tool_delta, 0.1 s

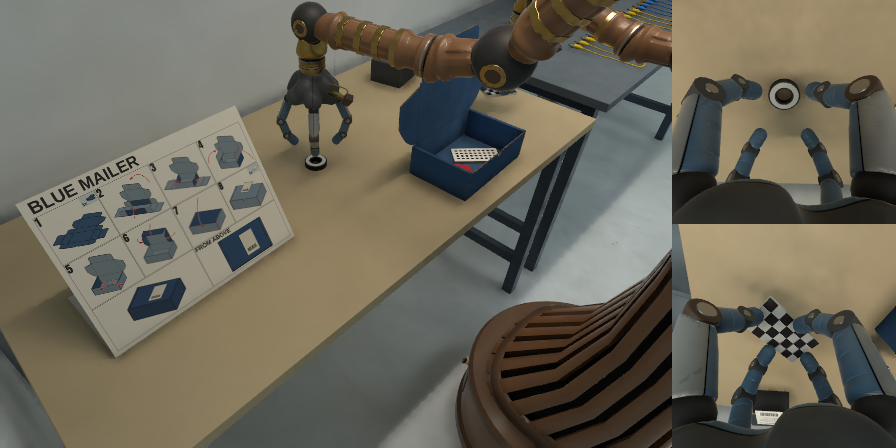R 469 668 1325, -8 99 8, -96 -6 -29, 78, tips 0 -49 177, 31 -1 178, 0 48 178, -30 -1 178. L -57 667 1043, 0 100 0, 2 0 -100, 81, tips 0 50 179, 51 0 179, 0 -50 179, -50 0 179. Base. Camera 748, -1 68 74, 100 1 0

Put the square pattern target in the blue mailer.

R540496481499495504485t500508497i483501492m500485495r518501491 L500500500500500500499t500500500i500500500m500500500r500500500 B500500500
